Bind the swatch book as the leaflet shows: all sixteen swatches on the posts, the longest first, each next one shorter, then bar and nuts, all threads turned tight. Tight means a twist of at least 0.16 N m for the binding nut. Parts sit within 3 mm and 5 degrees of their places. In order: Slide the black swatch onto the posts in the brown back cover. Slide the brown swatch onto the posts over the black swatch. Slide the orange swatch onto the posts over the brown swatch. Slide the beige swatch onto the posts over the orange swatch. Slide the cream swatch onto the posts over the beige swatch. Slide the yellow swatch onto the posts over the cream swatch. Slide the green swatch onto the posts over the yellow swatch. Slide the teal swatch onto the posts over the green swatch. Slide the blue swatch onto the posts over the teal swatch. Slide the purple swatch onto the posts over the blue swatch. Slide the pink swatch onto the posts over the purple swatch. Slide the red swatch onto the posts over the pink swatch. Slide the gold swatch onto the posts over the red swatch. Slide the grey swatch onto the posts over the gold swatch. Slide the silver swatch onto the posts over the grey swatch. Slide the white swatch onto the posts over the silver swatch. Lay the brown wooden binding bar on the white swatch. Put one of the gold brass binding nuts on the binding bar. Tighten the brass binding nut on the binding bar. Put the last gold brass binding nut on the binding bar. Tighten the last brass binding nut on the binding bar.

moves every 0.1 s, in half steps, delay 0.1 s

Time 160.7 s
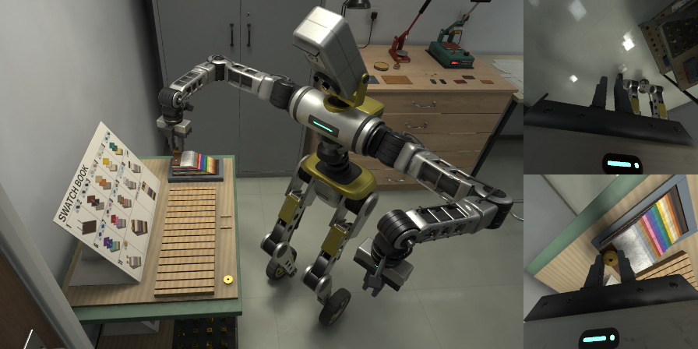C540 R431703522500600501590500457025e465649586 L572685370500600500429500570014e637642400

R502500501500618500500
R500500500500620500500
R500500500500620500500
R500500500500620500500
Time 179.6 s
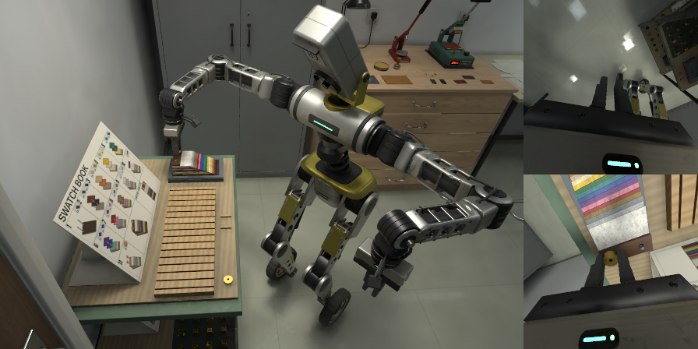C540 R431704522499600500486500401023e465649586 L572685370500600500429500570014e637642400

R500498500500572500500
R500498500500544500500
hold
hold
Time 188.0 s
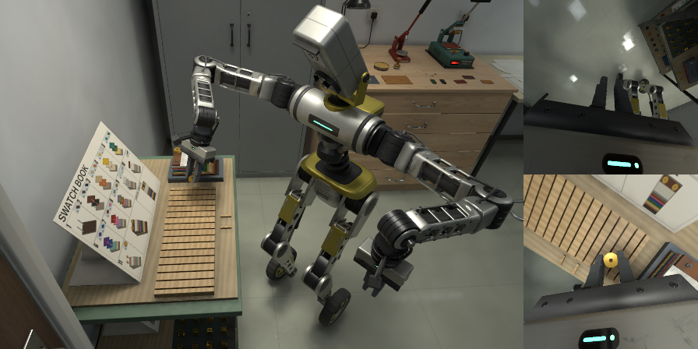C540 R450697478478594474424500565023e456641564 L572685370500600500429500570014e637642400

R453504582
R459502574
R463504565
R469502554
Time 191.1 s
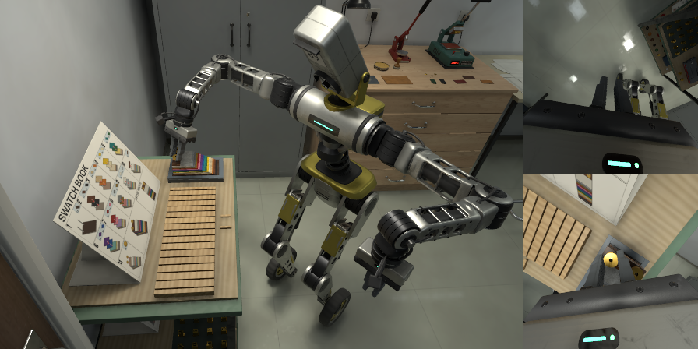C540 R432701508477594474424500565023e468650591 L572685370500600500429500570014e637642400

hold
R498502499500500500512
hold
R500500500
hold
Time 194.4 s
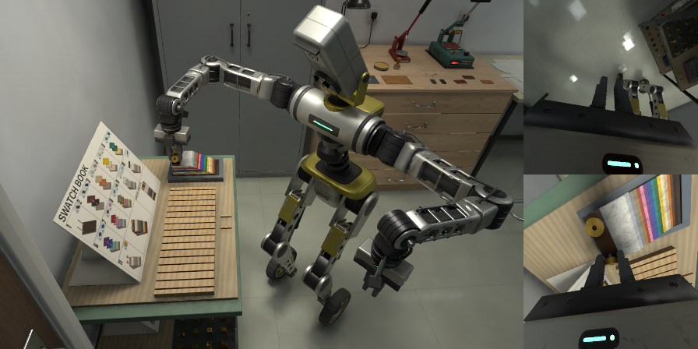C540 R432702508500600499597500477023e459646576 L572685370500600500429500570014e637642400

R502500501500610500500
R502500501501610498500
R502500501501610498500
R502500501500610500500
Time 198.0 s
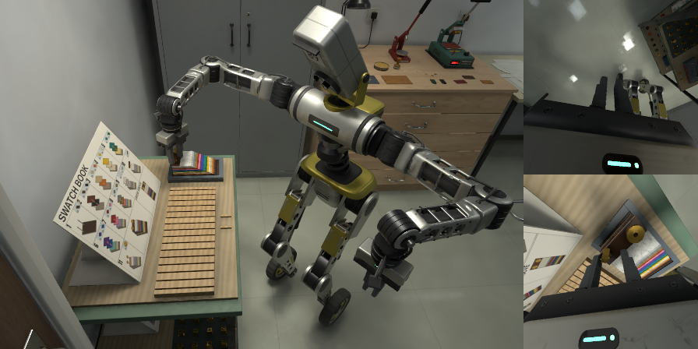C540 R432703509500600499541501591035e460646576 L572685370500600500429500570014e637642400

R500500500500380500500
R499502502502384501500
R499500502502398501500
R500500500500418500500
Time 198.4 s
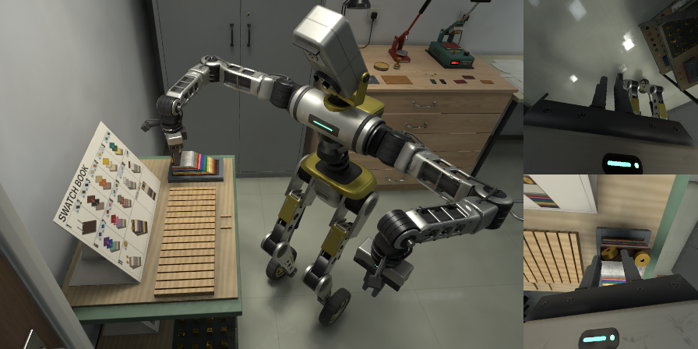C540 R432703509500600500455500589035e459646576 L572685370500600500429500570014e637642400

R501500498500452500500
hold
hold
R500500500500500500500
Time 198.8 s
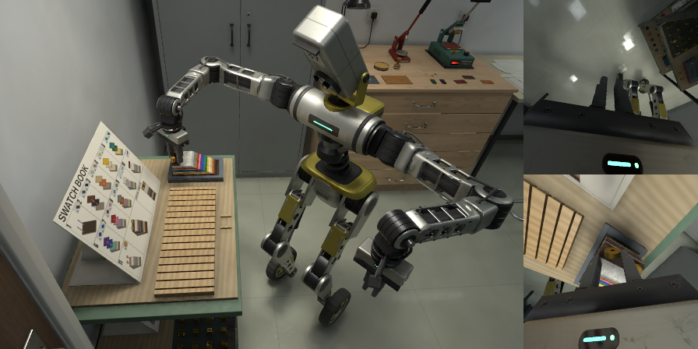C540 R432703509500600500424500565035e459647576 L572685370500600500429500570014e637642400

hold
hold
R500500500500500500511
hold
hold
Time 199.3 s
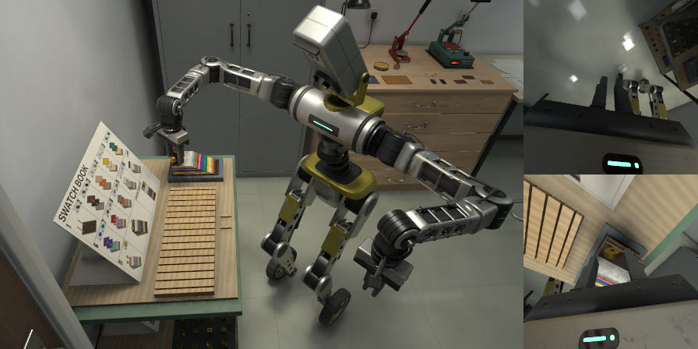C540 R432703509500600500424500565046e459647576 L572685370500600500429500570014e637642400

hold
R500500500501502498500
R497500500503504495500
R496500499507508490500
R496502499512512487500
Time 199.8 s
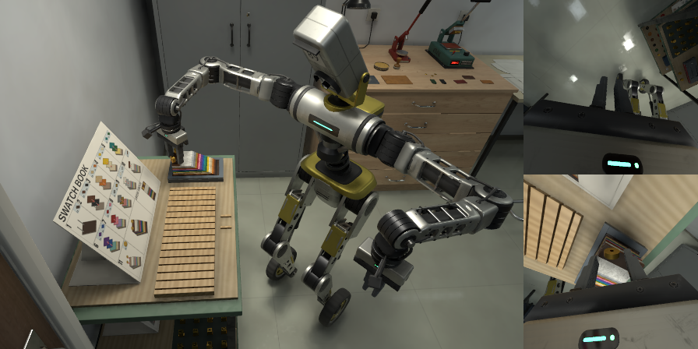C540 R432703509502600502426501567046e459646575 L572685370500600500429500570014e637642400

R495502497514514483500
R494502498517516483500e485488455
R494502498518518481500
R494500498517518480500
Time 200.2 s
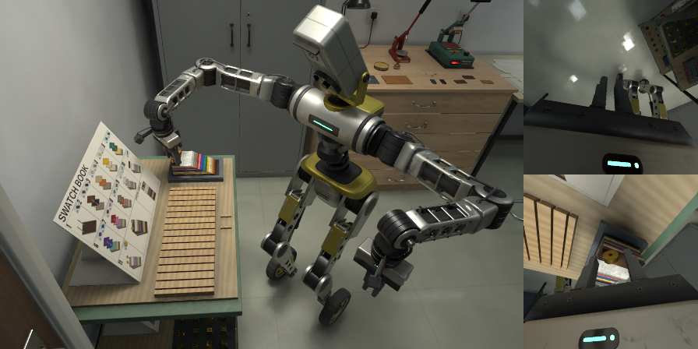C540 R431703508515598512434501575046e456645567 L572685370500600500429500570014e637642400

R493502500516516482500
R493502500512512487500
R496502499510510490500
R498500499506506495500
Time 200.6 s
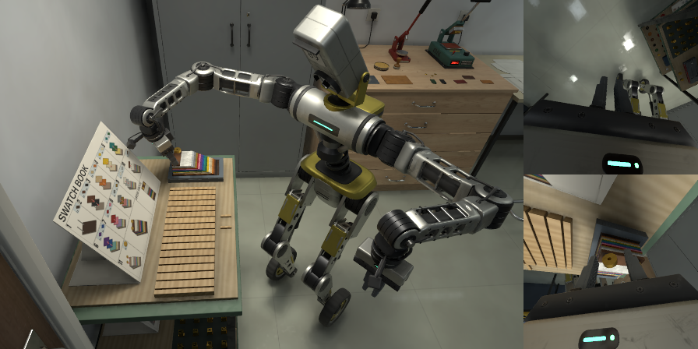C540 R429703508529594520443501582046e454645557 L572685370500600500429500570014e637642400

hold
hold
R500500500
R501500498500500500471
hold
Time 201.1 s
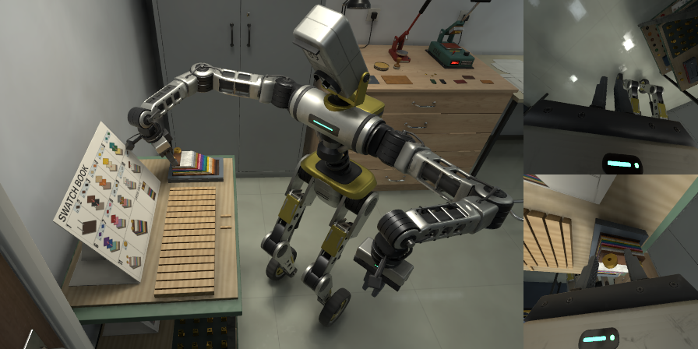C540 R429703508531593521444500583046e454645555 L572685370500600500429500570014e637642400

hold
hold
hold
R500500500500500500493
R500500500500500500504
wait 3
R500498500
R500490500
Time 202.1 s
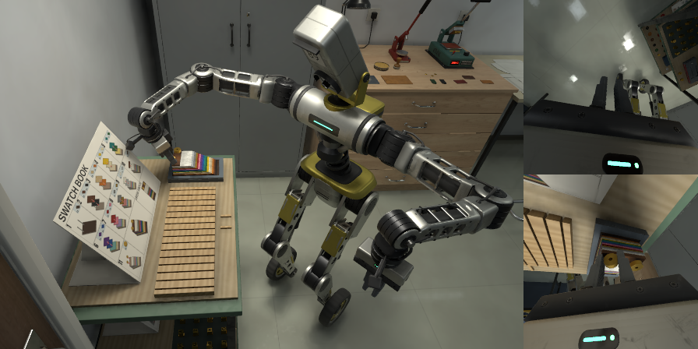C540 R430703508531593521444500583023e454645555 L572685370500600500429500570014e637642400

R501480498
R505474494498502506500
R510474485495504511500
R519478477493506517500
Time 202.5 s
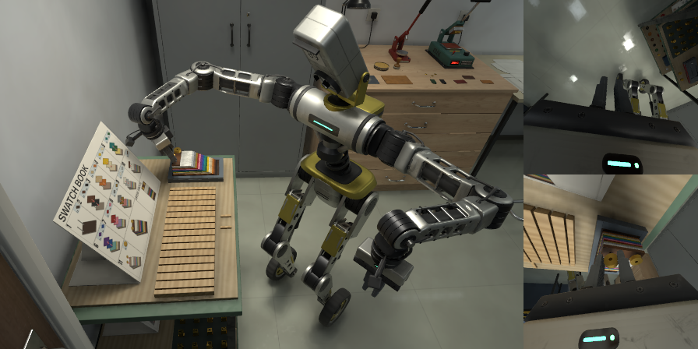C540 R430699507528594520445499583023e454644556 L572685370500600500429500570014e637642400

R526486467491508523500
R535500458488510531500
R540510455486512534500
R541514453483512537500
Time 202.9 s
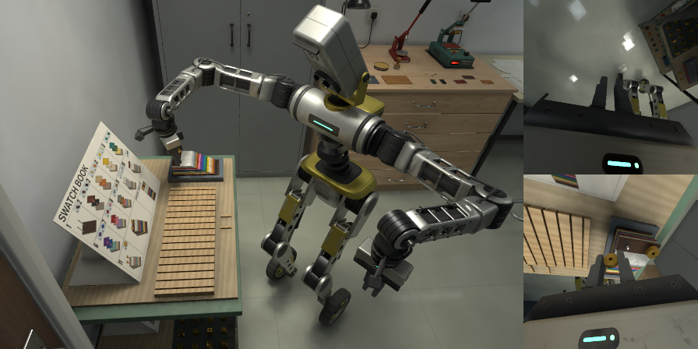C540 R437697499510599511451495587023e455642561 L572685370500600500429500570014e637642400

R539516452484512540500e503492507
R540520455482514542500
R538524458482516542500
R534530463482514542500
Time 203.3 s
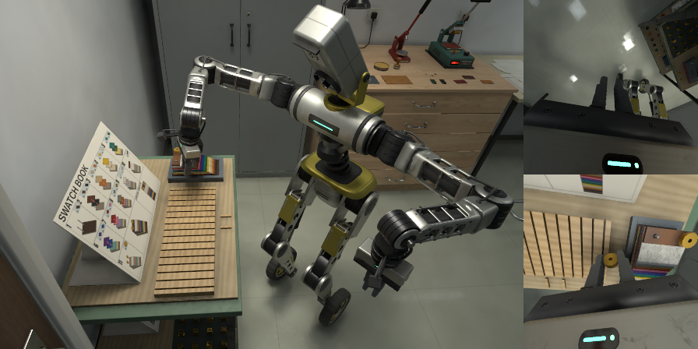C540 R445701489480598499462493592023e455641562 L572685370500600500429500570014e637642400

R527530470482514542500
R516530482482514542500
R507528490483512537500
R501524496486512534500
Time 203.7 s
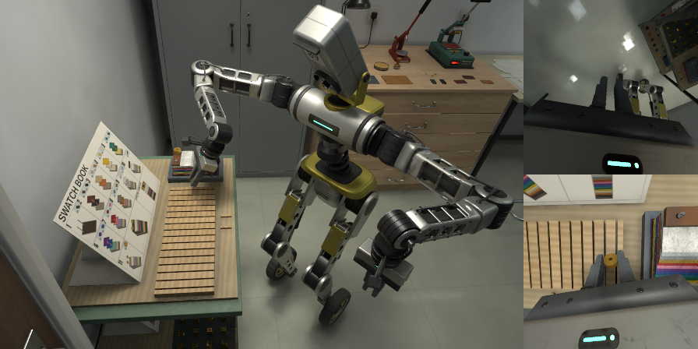C540 R450708484451587491473495596023e454643556 L572685370500600500429500570014e637642400

R498522499487510532500
R500520500489508526500
R500518500492506519500
R500512500495504511500
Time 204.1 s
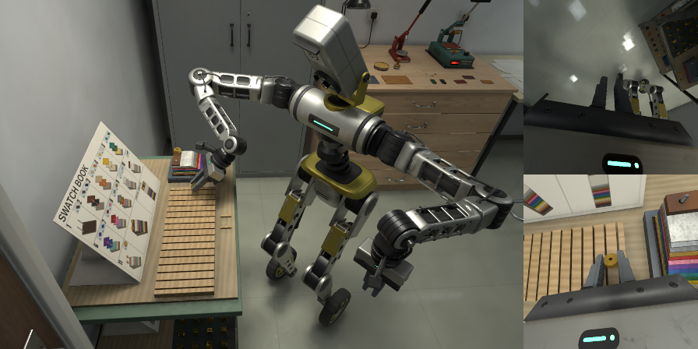C540 R450713484433573487480499598023e453648550 L572685370500600500429500570014e637642400

R499508502499502504500
hold
hold
hold
R500502497
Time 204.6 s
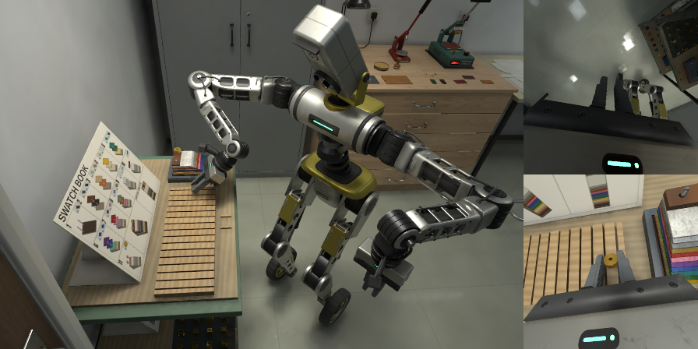C540 R450714484431571487482500598023e453649548 L572685370500600500429500570014e637642400

R500506497
R501510498
R501510498
R501508498
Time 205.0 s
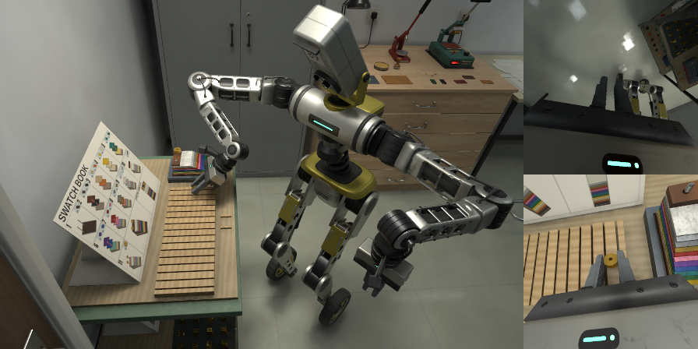C540 R450716483431571487482500598023e453650547 L572685370500600500429500570014e637642400

R500504500500500500519
R500502500
hold
hold
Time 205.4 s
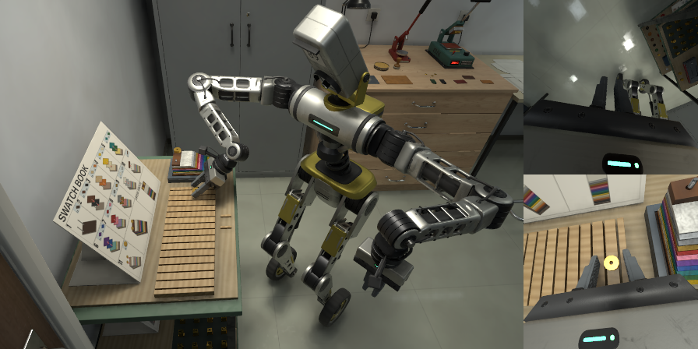C540 R450717483431571487482500598042e453651547 L572685370500600500429500570014e637642400

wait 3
R500498500
R500494500501496496500
R500490500506490485500
R502488501513484475500
R502490501517476466500
